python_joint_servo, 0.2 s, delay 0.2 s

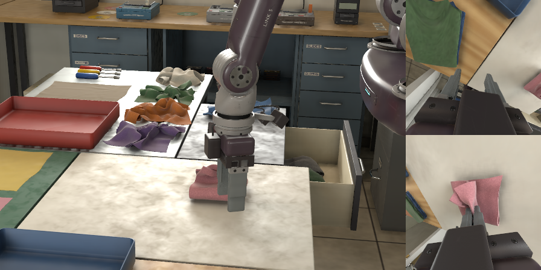R joints 1 57 32 80 74 32 -69, 444 -83 852, 2 50 -86, -6 -86 -50, 7. L joints 19 30 29 102 1 19 1, 399 303 973, 0 0 -100, 35 -94 0, 56. Torso joints 828. Base. Camera 331 1312 1456, 11 -93 -34, -99 -12 2
right.servo_j([0.018, 0.996, 0.562, 1.397, 1.294, 0.552, -1.197])
right.gripper.move(0.007)
left.servo_j([0.327, 0.525, 0.500, 1.782, 0.011, 0.331, 0.019])
left.gripper.move(0.056)
torso.move(0.828)
base.move(0.000, 0.000, 0.000)

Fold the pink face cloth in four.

right.servo_j([0.040, 1.038, 0.574, 1.351, 1.314, 0.583, -1.241])
right.gripper.move(0.006)
left.servo_j([0.327, 0.525, 0.500, 1.782, 0.009, 0.331, 0.020])
